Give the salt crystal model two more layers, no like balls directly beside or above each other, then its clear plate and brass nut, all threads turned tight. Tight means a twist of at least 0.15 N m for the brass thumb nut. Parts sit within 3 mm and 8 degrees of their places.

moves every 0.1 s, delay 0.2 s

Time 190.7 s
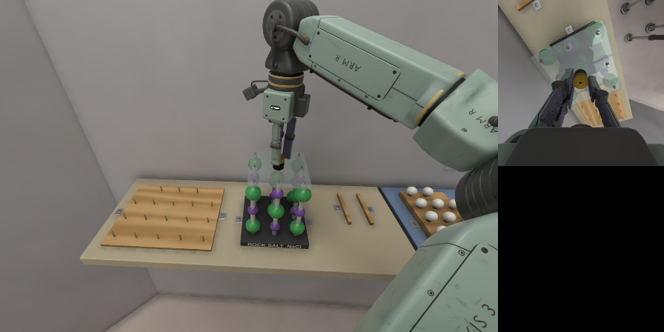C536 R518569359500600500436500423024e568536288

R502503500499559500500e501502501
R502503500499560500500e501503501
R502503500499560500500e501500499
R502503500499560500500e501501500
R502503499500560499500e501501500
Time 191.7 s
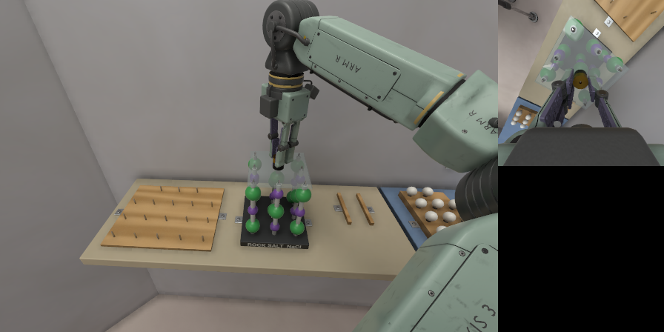C536 R518569359500600501464499593024e568536288

R501503500500560500500e496486491
R501503500500555500500e498493495
R501503500500536500500e501501500
R501503500499515500500
hold
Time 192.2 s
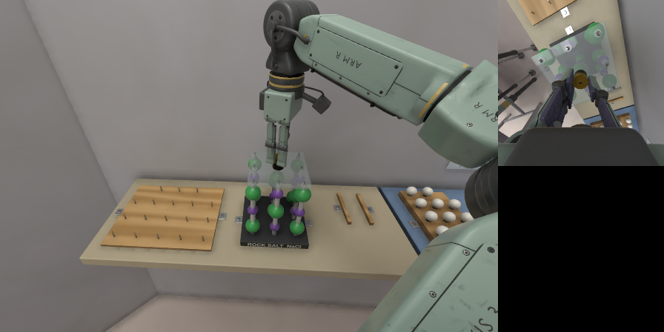C536 R518569359500600501559500581024e567533286

R500503500500501500500
hold
hold
R500503500499497500512
R500503500499491500500
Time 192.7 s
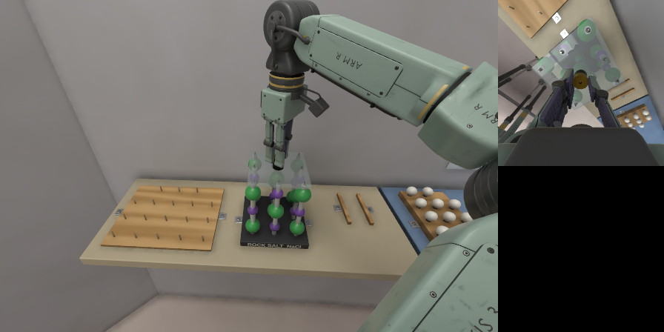C536 R518569359500600501564500577024e567533286

R500501500500473500500
R500499500501454500500
R500499500500444500500e505522514
R500501500500441499500
R500501500500440500500
